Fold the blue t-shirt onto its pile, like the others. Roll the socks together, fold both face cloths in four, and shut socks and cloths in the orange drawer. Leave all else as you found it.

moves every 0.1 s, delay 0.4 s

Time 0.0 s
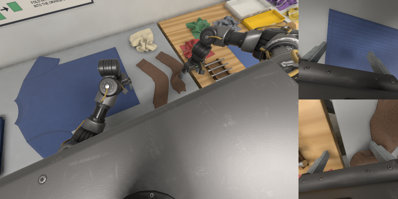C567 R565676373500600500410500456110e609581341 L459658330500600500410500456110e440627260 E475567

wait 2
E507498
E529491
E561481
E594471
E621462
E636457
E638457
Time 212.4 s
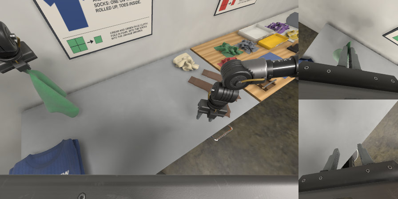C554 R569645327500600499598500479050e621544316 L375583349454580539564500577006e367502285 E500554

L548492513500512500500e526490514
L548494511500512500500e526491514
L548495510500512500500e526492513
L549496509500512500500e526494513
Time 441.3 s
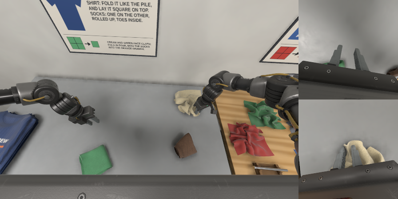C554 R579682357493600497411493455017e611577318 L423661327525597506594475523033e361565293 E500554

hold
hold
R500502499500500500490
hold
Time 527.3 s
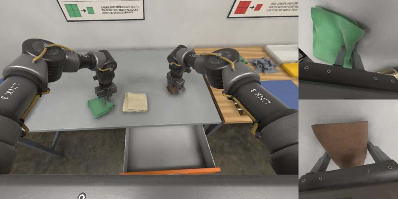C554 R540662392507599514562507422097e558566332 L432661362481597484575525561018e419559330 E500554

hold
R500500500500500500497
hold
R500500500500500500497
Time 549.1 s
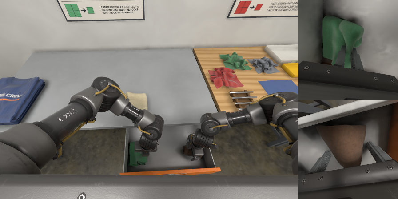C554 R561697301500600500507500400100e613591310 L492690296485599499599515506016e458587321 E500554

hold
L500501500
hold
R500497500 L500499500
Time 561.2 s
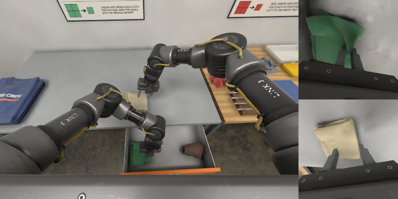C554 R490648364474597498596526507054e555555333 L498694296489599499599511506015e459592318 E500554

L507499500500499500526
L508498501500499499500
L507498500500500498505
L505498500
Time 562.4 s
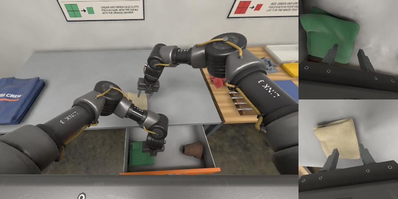C554 R490648364474596498596526507054e555555333 L503690296493600500600507507054e460590319 E500554

L483462499500500498496e490460516
L480466499499500498500e484466513
L478471499499500498500
L475478501500500498500
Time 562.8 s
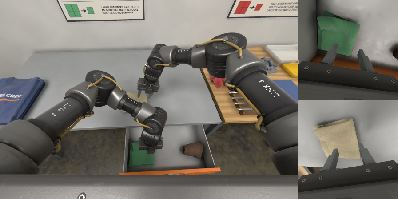C554 R490648364474596498596526507054e555555333 L500674296497600500600503507054e455582324 E500554

L471482505500500497497
L468485509500500497500
L465488512500500497500
L462489516500500497500
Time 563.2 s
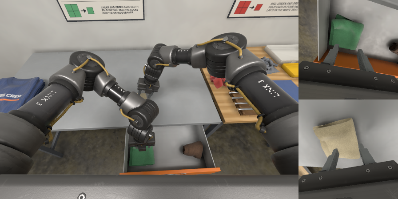C554 R490648364474596498596526507054e555555333 L491660296501600500600499507050e448568329 E500554

L461490517499500497500
L461491517500500496500
L464493516500500496497e441488484
L466494516e450489483
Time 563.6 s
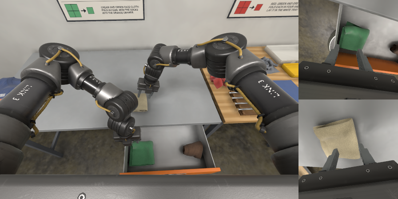C554 R490648364474596498596526507054e555555333 L476654300506600501600494507047e429562331 E500554

L468494515500500499495e455490482
L469494515500500499500
L470494515500500499500
L471495516500500499500
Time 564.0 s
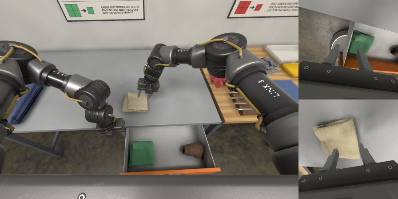C554 R490648364474597498596526507054e556555333 L460650307511599501599489507044e402557326 E500554

L471496516500500499500
L472497515
L474498514500500499497
L484499509
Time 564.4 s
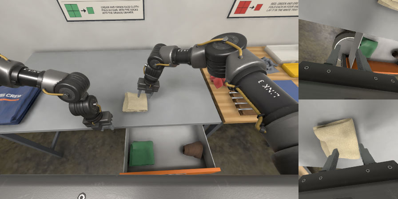C554 R490648364474596498596526507054e555555333 L446648314513599501599487507042e384553317 E500554

hold
L500500501
hold
hold
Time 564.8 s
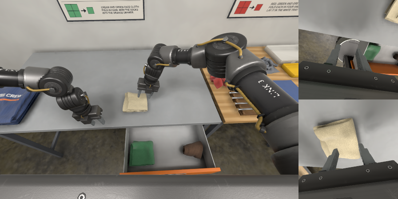C554 R490648364474597498596526507054e555555333 L434647320514599500599486507042e372551307 E500554

hold
R499511499
R499523498500499500500
R499524498
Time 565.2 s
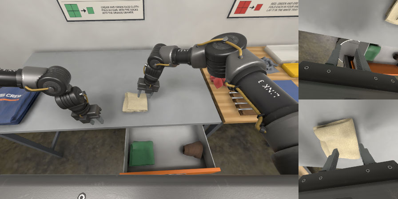C554 R490648364474596498596526507054e555555333 L434647320514599500599486506039e371551306 E500554

R499518500500499500500
R499514499
R499509499
R500505500
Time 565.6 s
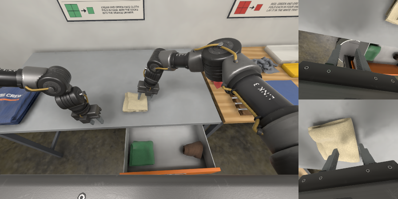C554 R490655364474597498596526508054e554559333 L434647320514599501599486507039e371551307 E500554

hold
hold
hold
hold
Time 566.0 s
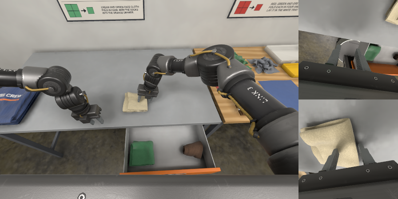C554 R490660363474597498596526508054e552563332 L434647320514599501599486506039e371551307 E500554

R499501499
hold
R500502500
R500502500
hold
R500501500
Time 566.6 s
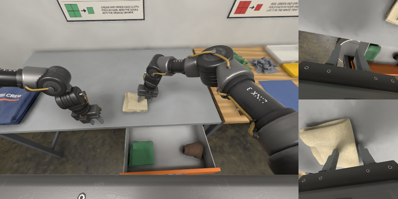C554 R489661363474597498596526508054e552564332 L434647320514599501599486506039e371551307 E500554

R499502500
hold
hold
R500501500500500500494
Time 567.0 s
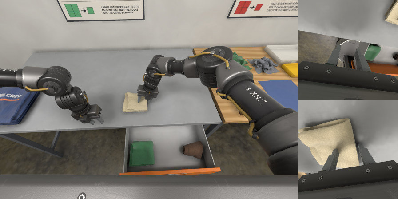C554 R489661363474597498596526508054e551564332 L434647320514599501599486507039e371551307 E500554

R499501500
R497501500500500500488
R497500500
R497501500500500500493
R496501499
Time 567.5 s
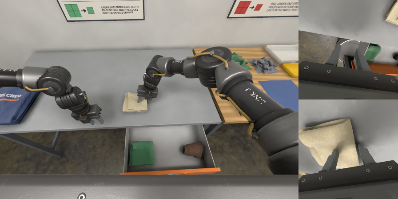C554 R489662363474597498596526508054e551564331 L434647320514599501599486507039e371551307 E500554

R496501499500500500494
R496501499
R496501499500500500492
R496501499
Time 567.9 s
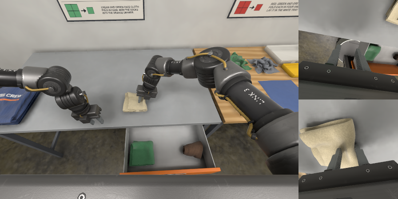C554 R488662363474596498596526508035e549565331 L434647320514599501599486507039e371551307 E500554

R497502500500500499493
R497502500
R498502500500500500490
R499502500500500500490
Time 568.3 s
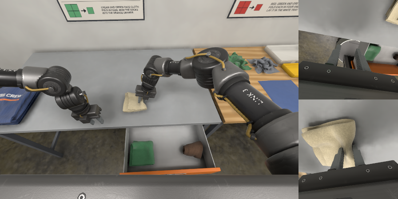C554 R486661363473596498596527508023e548565331 L434647320514599501599486507039e371551307 E500554

R500502500500500500492
R500502500500500500492
R500502500500500500492
hold
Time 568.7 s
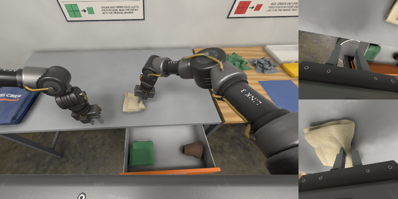C554 R485661363474596498596526508017e547565331 L434647320514599501599486507039e371551307 E500554

hold
R500502500500500499500
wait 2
R497493499500500502500
R494483499500501505500
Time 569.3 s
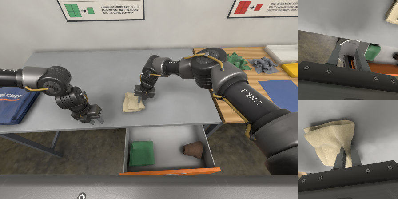C554 R485661363473596498596527508015e547565331 L434647320514599501599486506039e371551307 E500554

R495477499499501506500
R497475498499501506500
R499473496499501505500
R500470496500500506500
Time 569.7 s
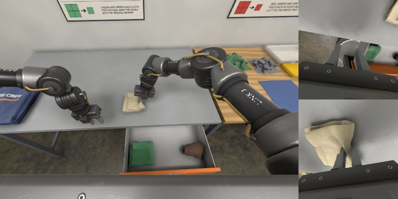C554 R484660363473596498596527508015e548564331 L434647320514599501599486507039e371551307 E500554

R501467494500500506500
R503468491499500506500
R505473490499500506494
R506480488499500506494
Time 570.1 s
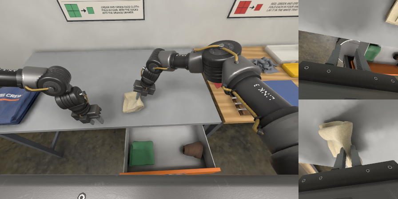C554 R483651362465594498594535506015e556559333 L434647320514599500599486507039e371551306 E500554

R509488484499499506494
R513495478499499506500
R517498471500500506500
R522498465500500505500e540506492
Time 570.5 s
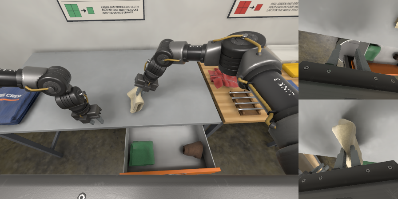C554 R484636359456590498590544506012e567553334 L434647320514599500599486507039e371551307 E500554

R525498461499500505500e542506489
R525498459499500505500e541507487
R523498460499499506500e539509485
R522499462499499505500
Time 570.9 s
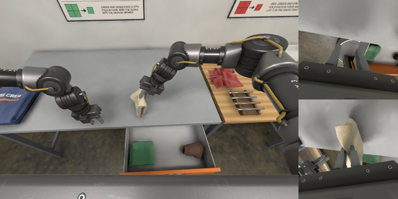C554 R490633349449586497586551506012e582555332 L434647320514599500599486507039e371551306 E500554

R520501464499500505500
R518504465500500505500
R516508464500499504500
R515511464499499504500
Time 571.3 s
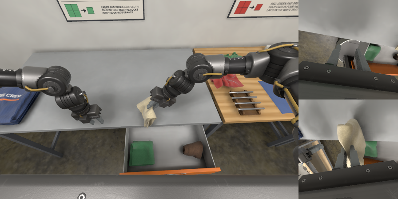C554 R500631332442582497581558505011e600558327 L434646320514599500599486507039e371551307 E500554

R514514467499500504500
R514517471500500504500e522521478
R513519476500500505500e521521476
R510519481500500505500
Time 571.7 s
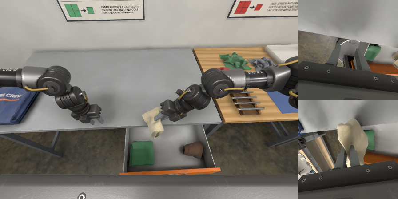C554 R508633319437578496578563505011e613564320 L434646320514599500599486507039e371551306 E500554

R509522487500500503500
R507525492500500502500
R506530494500500502500
R506533495500500502500
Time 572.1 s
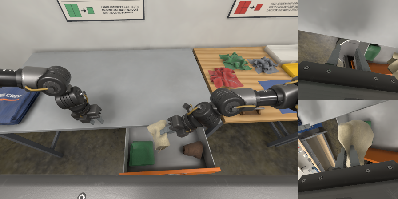C554 R515640304432574496573568505011e623573311 L434646320514599501599486507039e371551307 E500554

R505537496500500502500
R504537497
R502524498
hold
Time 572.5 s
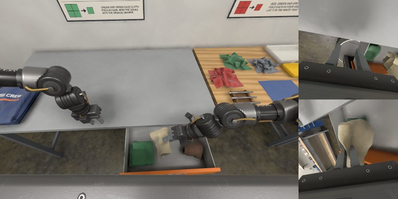C554 R518650300430571495571570505010e627583303 L434647320514599501599486507039e371551307 E500554

hold
R500499500
R500499500500500501500
hold
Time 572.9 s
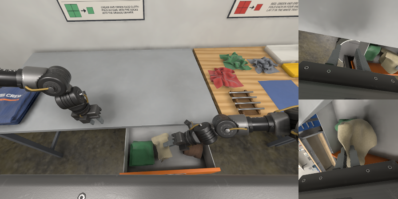C554 R520665298429570495570572505010e627591297 L434646320514599501599486507039e371551307 E500554

R500500500
hold
hold
hold
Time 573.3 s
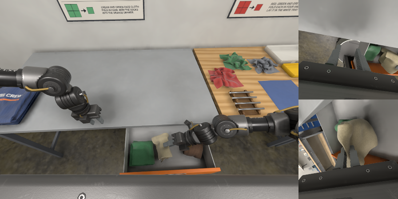C554 R520666298428570495570572505010e627591297 L434647320514599501599486507039e371551307 E500554

hold
hold
hold
hold
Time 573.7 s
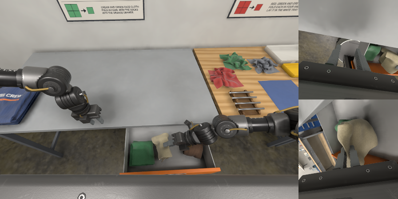C554 R520666298428570495569572505010e627591297 L434647320514599501599486507039e371551307 E500554

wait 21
R506500500500500501500e504495499
R512501501499500502500
R515501502500500503500
R514502501500500503500
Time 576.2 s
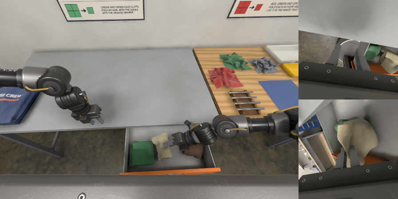C554 R520666298428569495569572505010e627591297 L434647320514599501599486507039e371551307 E500554

R513503501
R513504500
R513505500500500501500
R511506500
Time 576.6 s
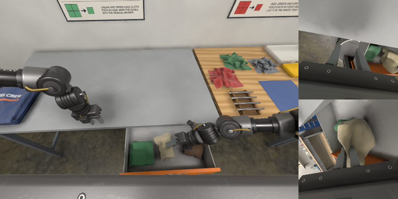C554 R524666299427568495568573505010e630589295 L434647320514599500599486507039e371551306 E500554

R507504500
hold
hold
hold
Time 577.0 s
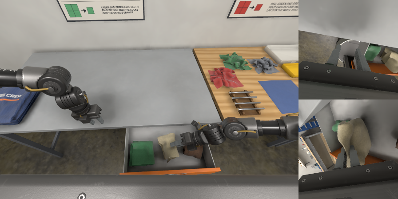C554 R530668299425566495566575504010e634588291 L434647320514599500599486507039e371551307 E500554

hold
hold
hold
R509503501500500502500
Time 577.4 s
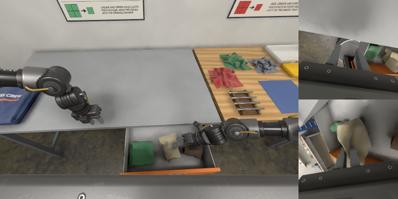C554 R532669299425566495566575504010e635588290 L434647320514599501599486507039e371551307 E500554

R517506501500500503500
R517507501
R514507500
R510506500
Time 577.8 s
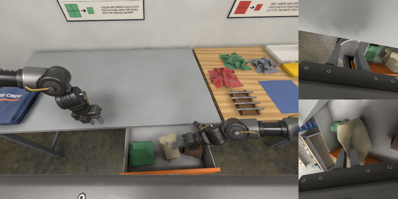C554 R532669299425566495566575504010e635588290 L434647320514599501599486507039e371551307 E500554

R507504500
R504503500
hold
hold
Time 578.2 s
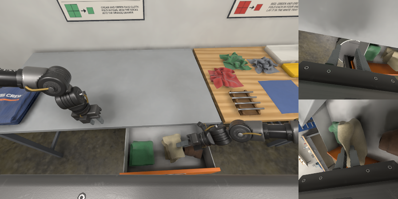C554 R538672300424564495564576504010e637587287 L434647320514599501599486506039e370551307 E500554

R500499500
R500500500
R500506501500500497500
R500513500500500494500
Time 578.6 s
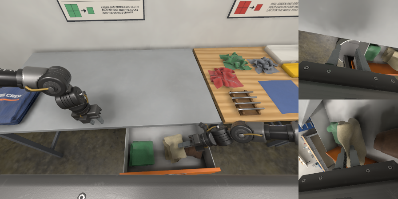C554 R540673300424565495564576504010e638587286 L434647320514599501599486507039e371551307 E500554

R499515500501501493500
R499515500501501492500
R499515500501500491500
R499516500500500490500
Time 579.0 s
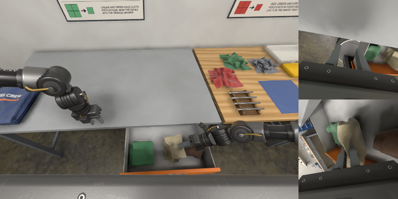C554 R540675300425566495566575504010e638587287 L434647320514599501599486507039e371551307 E500554

R498515500500500489500
R498514500501500489500e486504515
R499509500501500493500
hold
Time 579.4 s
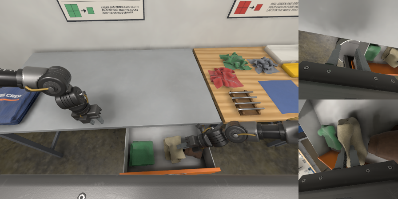C554 R540681300433574496574567505010e634590289 L434647320514599501599486507039e371551307 E500554

hold
hold
R498486499499500503500
R495472499499500506500 L500500500
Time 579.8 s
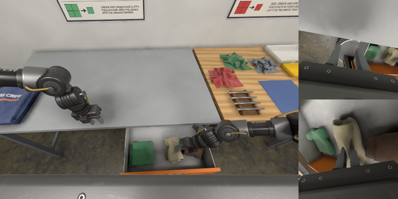C554 R539687300443582497582557505010e629592294 L434647320514599500599486507039e371551306 E500554

R493467500499499508500
R490468499499499509500
R485468498499500508500
R478468499500500507500
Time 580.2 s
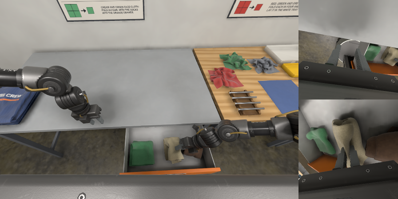C554 R539684300442581496581558505010e630591294 L434646320514599501599486507039e371551306 E500554

R472471499500500506500
R468475498500500506500e489501513
R468481499500500504500
R469487499500500502500
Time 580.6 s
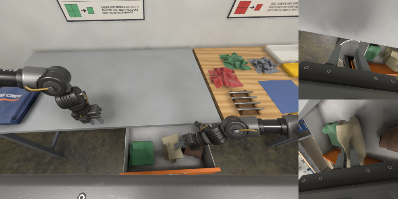C554 R536672299434575495575566505010e634586292 L434646320514599501599486507039e371551307 E500554

R469491498500500502500
R469493498500500502500
R470495498
R471497499500500501500
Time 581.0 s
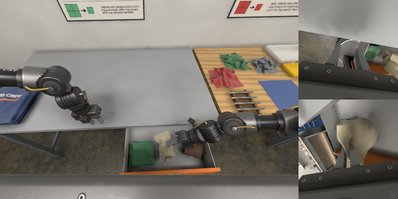C554 R523660299428569495569572504010e630586298 L434646320514599501599486507039e371551307 E500554

R472499499
R473500499e475507513
R475501498
R477502498
